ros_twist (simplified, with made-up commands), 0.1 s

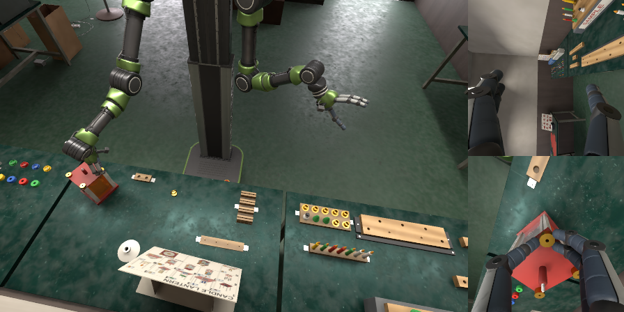R 555 -418 184, 4 3 -100, 85 52 5, 19, tips 0 -18 144, 12 19 146, -12 17 146. L 340 664 512, 49 86 -14, -8 -12 -99, 126, tips 0 75 145, 12 -74 147, -12 -74 147. Base. Camera 1081 280 1176, -58 -6 -81, -14 99 3

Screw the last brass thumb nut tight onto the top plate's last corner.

right_twist: {linear: {x: 0.000, y: 0.002, z: 0.036}, angular: {x: 0.00, y: 0.00, z: 0.00}}
right_gripper: {position: 0.024}
right_thumb: {thumb_x: 0.000, thumb_y: 0.000, thumb_z: 0.000}
right_index: {index_x: 0.000, index_y: 0.000, index_z: 0.000}
right_middle: {middle_x: 0.000, middle_y: 0.000, middle_z: 0.000}
left_twist: {linear: {x: 0.000, y: 0.000, z: 0.000}, angular: {x: 0.00, y: 0.00, z: 0.00}}
left_gripper: {position: 0.126}
left_thumb: {thumb_x: 0.000, thumb_y: 0.000, thumb_z: 0.000}
left_index: {index_x: 0.000, index_y: 0.000, index_z: 0.000}
left_middle: {middle_x: 0.000, middle_y: 0.000, middle_z: 0.000}
cmd_vel: {linear: {x: 0.000, y: 0.000}, angular: {z: 0.00}}
